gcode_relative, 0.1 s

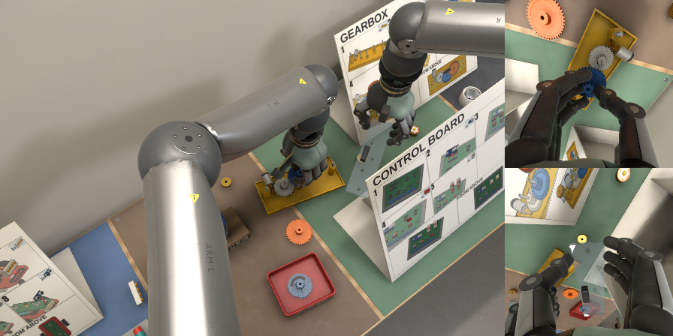R 598 -195 137, -3 -3 -100, -62 -78 4, 42, tips 0 -31 145, 23 29 147, 0 29 146, -23 29 146. L 569 -4 88, 0 0 -100, 86 51 0, 11, tips 0 14 145, 23 -5 145, 0 -15 148, -23 -6 144. Base. Camera 157 172 961, 45 -7 -89, -25 -97 -5

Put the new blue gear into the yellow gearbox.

T1 G91 G1 X0.0 Y0.0 Z0.0 A0.0 B0.0 C0.0 S27.6
T2 G91 G1 X-0.7 Y-0.4 Z-2.0 A0.1 B0.5 C0.0 S0.0
